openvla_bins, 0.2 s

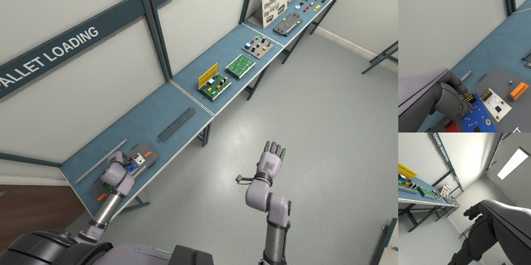R 302 104 653, 43 -10 90, 28 -93 -23, 96, tips 15 -12 123, 26 105 124, 5 106 125, -16 106 122, -40 102 103. L -412 160 820, 0 35 94, 60 75 -28, 7, tips 15 -36 124, 21 -58 126, 5 -58 125, -12 -42 56, -28 -39 51. Base. Camera 913, 0 -36 -93

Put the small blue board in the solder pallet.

128 128 128 128 128 128 255 128 128 128 128 128 128 128 128 128 128 128 128 128 128 128 115 139 139 129 120 109 0 128 128 128 128 128 128 128 128 128 128 128 128 128 128 128 128 128 128
